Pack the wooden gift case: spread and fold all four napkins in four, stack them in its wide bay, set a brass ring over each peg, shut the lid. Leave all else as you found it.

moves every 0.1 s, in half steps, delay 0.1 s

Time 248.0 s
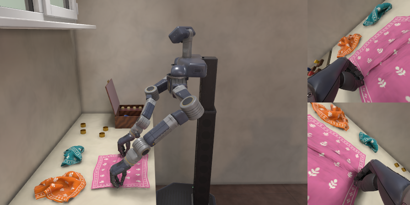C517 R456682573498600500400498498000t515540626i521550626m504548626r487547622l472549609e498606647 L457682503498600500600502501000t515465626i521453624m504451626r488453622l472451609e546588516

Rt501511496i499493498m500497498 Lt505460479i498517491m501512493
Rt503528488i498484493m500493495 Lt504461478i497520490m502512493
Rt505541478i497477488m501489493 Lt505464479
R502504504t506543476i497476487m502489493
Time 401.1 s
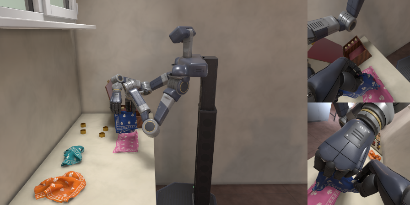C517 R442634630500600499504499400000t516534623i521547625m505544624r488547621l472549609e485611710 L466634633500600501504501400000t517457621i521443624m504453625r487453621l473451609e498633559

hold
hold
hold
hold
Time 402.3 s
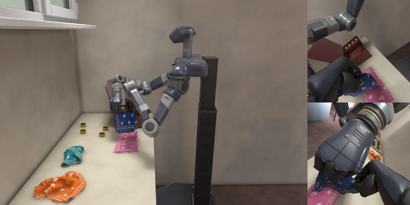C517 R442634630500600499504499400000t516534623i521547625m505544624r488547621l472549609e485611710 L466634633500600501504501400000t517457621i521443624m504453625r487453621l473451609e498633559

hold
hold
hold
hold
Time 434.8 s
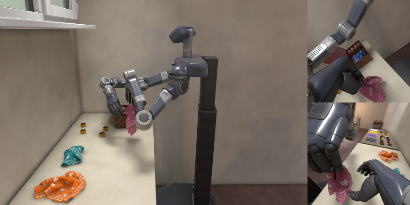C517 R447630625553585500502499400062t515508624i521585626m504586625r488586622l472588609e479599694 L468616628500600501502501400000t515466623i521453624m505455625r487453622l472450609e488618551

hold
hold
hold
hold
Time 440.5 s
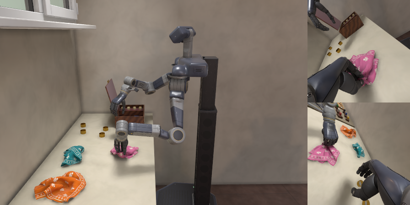C517 R441639640499600499431499428044t515517624i521576626m504576625r488577622l472579609e493614725 L456676571500600501520501402000t515466623i521453625m505455625r487453622l472450609e532641550

Lt500498499i500489500m499489499r500487501l499484501
Lt499509502i500480502m499478501r499477502l500480500
Lt499514502i500480500m499479501r500483500l501487500
Li500485500m499485501r500490499l501493499
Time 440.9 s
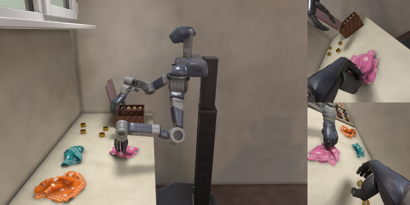C517 R441639640499600499431499428044t515517624i521576626m504576625r488577622l472579609e493614725 L456676571500600501520501402013t515468623i521440626m504439625r487436624l471434610e532641550

Lt500505500i500494499m500495500l501496499
Li500499500m500499500
hold
hold
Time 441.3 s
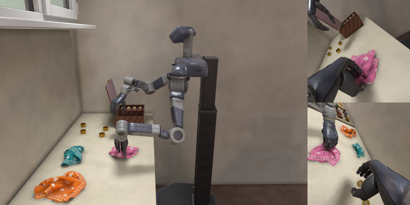C517 R441639640499600499431499428044t515517624i521576626m504576625r488577622l472579609e493614725 L456676571499600501520501402031t515476624i521431625m504430625r487430622l473428609e532641550

hold
hold
R504502498500504500500t500501500i500499500m500499500r500496500l500496500 L501486502t500507500i500493500m500494500r501493499l500493500
R505506493500506500500t501510499i500494499m500497500 L503470501500498500500t500510500i500490500m500490500r501490499l500492500
R508510482500512500500t500503500i500496500r500497500 L503452496500496500500l500493500
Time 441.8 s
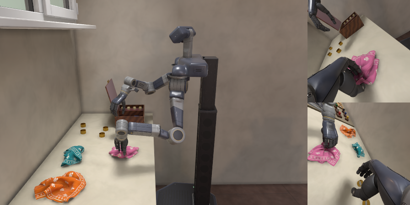C517 R441640639499600499428499430037t515522624i521573625m504574625r488574622l472575609e492615725 L456672570500600501521501402045t515483624i521423625m504423625r488423621l472422609e531640549

R508516473500518500500t501511498i500493499m500497499r500498500 L502440492500492500500r500495500l500495500
R510528459500524500500t501521494i499488497m500493498r500499500e488508465 L500434484503486501500m500499500e495482478
R510538447500530500500t500498500i500501500m500499500e488510452 L500436475504484500500
R513542439500534500500t499492502e489514440 L499444464507480501500
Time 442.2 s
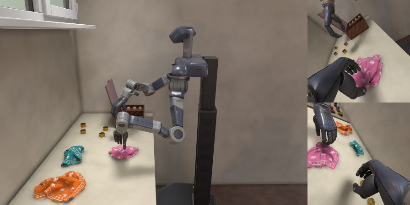C517 R443646630499600499418499443016t516535621i521564624m504569624r488573622l472575609e490617717 L456660567499600503529503404050t515486624i521421625m504421625r488420621l472418609e531637545

R512544437501534502500e489514433 L498452458508478502500
R512546437499532503500e492514430 L497454452509478504500
R510546438498532501500e495512428 L497452447510476506500
R509550441500532500500e498510424 L494448442512474505500
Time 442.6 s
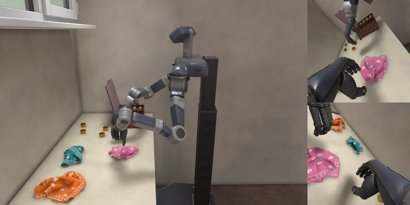C517 R445656616499600500406499465035t515522624i521572625m504572625r488573622l472575609e489620702 L455650556495599509545511411050t515486624i521421625m504421625r488420621l472418609e532634542

R509552445500530500500e503508426 L492444438513472502500
R508552451498528501500e507508433 L489442438515474499500
R507550458499524503500e508504439 L487444437519476497500
R505542468501520502500 L486452444518480495500
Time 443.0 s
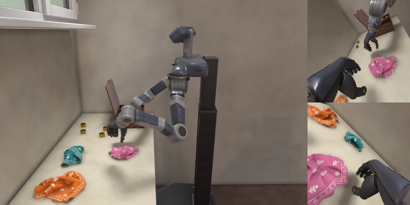C517 R446668605499600500401499485035t515522624i521572625m504572625r488573622l472575609e490621687 L452637543493598520561520424050t515486624i521421625m504421625r488420621l472418609e531629536

R506534477500514500500 L488460452517484493500
R504524486498510501500 L493470465513488495500
R502516492498506501500 L495480478508492498500
R503508496 L499488489504496500500
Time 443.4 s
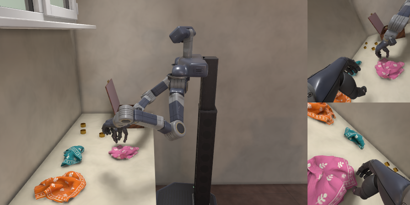C517 R446674601499600500400499494035t515522624i521572625m504572625r488573622l472575609e492622680 L449631534494595530569526432050t515486624i521421625m504421625r488420621l472418609e528623532

hold
hold
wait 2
R499500503
R497504504
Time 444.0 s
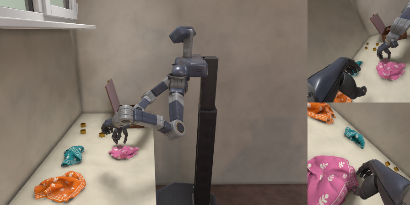C517 R446674601499600500400499494035t515522624i521572625m504572625r488573622l472575609e492622680 L449630534493595530569526433050t515486624i521421625m504421625r488420621l472418609e528623532

R496510505
R496516505500498500500
R496520505
R498522505
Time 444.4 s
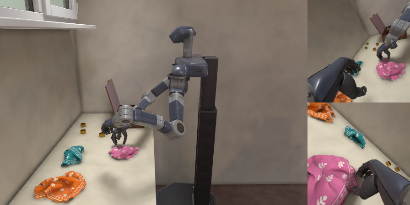C517 R445677601499600500400499493035t515522624i521572625m504572625r488573622l472575609e492623680 L449630534493595530569526433050t515486624i521421625m504421625r488420621l472418609e528623532

R502522504
R503520501
R503514501
R501508502
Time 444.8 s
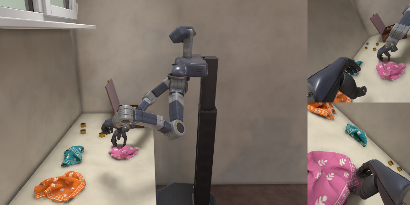C517 R445682601499600500400499493035t515522624i521572625m504572625r488573622l472575609e493624680 L449630534493595530569526433050t515486624i521421625m504421625r488420621l472418609e528623532

R501504502
hold
hold
Rt501506500i500495500m500496500r500495500l500495500
R504504503 L501498502
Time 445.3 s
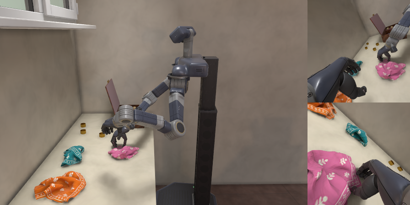C517 R445682601499600500400499493035t514521624i521572625m504572625r488573622l472575609e493624680 L449630534493595530569526433050t515486624i521421625m504421625r488420621l472418609e528623532

Ri500495500m500496500r500495500l500495500
Rt501506500i500495500m500496500r500495500l500495500
Ri500495500m500496500r500495500l500495500
Rt500506500i500495500m500496500r500495500l500495500
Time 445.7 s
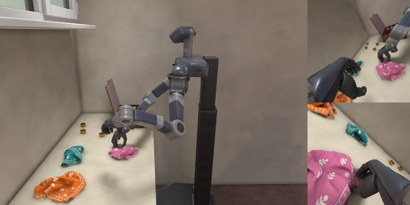C517 R445682601499600500400499493026t515525625i521565625m504567625r488566622l472568609e493624680 L449630534493595530569526433050t515486624i521421625m504421625r488420621l472418609e528623532

Rt500507499i500495500m500496500r500495500l501495500
Ri500495500m500496500r500495500l501495500
Rt501507499i500495500m500496500r500495500l500495500
Ri500495500m500495500r500495500l500495500
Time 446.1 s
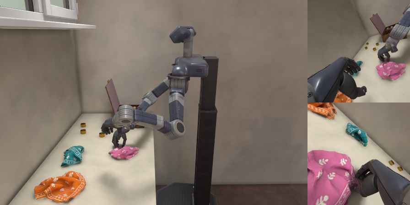C517 R445682601499600500400499493016t514530624i521559626m504562625r488560622l473562609e493624680 L449630534493595530569526433050t515486624i521421625m504421625r488420621l472418609e528623532

Ri500494500m500495500r500495500l500495500
Rt500504500i500494500m500495500r500495500l500495500
Rt500504500i500494499m500495500r500495500l500495500
Rt500504500i500493498m500495500r500495500l500495500
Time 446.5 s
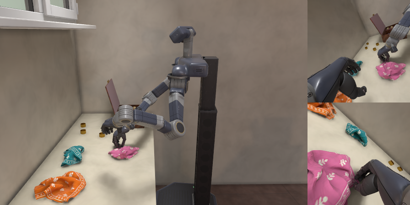C517 R445682601499600500400499493005t515535624i521554626m504556625r488554622l472556609e493624680 L449630534493595530569526433050t515486624i521421625m504421625r488420621l472418609e528623532

Rt500504500i500494498m500495500r500495500l500495500
Rt500504500i500496499m500495500r500495500l500495500
Rt500505500m500495500
Rt500506500m500495500
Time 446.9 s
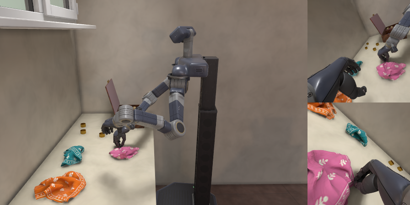C517 R445682601499600500400499493000t515537625i521549625m504550626r488548622l472550609e493624680 L449630534493595530569526433050t515486624i521421625m504421625r488420621l472418609e528623532

Rt501509497i499498499m500498498
Rt503525490i498489496m501493496
Rt505538480i497482491m501489493
Rt506539477i498478489m501487493
